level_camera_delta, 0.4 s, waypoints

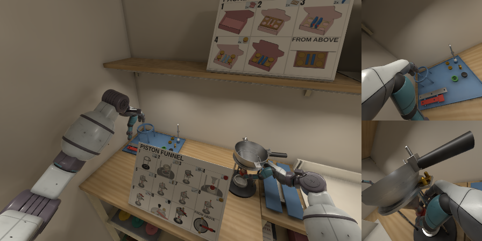R 328 601 477, -88 47 5, 6 0 100, 27, tips 22 35 153, 31 84 155, 6 82 154. L -254 469 671, -7 100 0, -13 -1 -99, 119, tips 22 30 142, 30 -146 143, 5 -146 144. Base. Camera 696, 0 52 85, 100 0 0

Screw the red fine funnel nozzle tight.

R501500500500500500504t500498500i500502500m500501500 L500499500t499500500i500500500m500500500 B500500500
